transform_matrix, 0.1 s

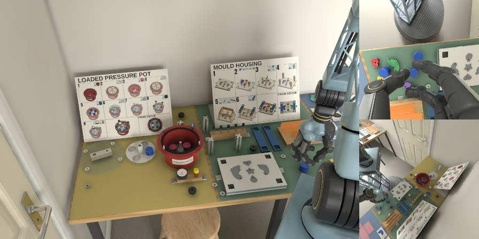R 185 -385 107, 1 11 -99, 87 49 6, 45, tips 0 -35 175, 30 -8 169, 0 33 178, -30 -19 148. Camera 137 536 974, 43 -64 -64, -85 -53 -4
matrix: -0.497 0.868 0.010 0.185 0.863 0.493 0.108 -0.385 0.089 0.062 -0.994 0.107; gripper: 0.045; thumb: 0.000 -0.035 0.175; index: 0.030 -0.008 0.169; middle: 0.000 0.033 0.178; ring: -0.030 -0.019 0.148

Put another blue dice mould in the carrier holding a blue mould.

matrix: -0.497 0.868 0.009 0.180 0.863 0.493 0.108 -0.375 0.089 0.062 -0.994 0.094; thumb: 0.000 -0.035 0.176; index: 0.030 -0.010 0.166; ring: -0.030 -0.020 0.144
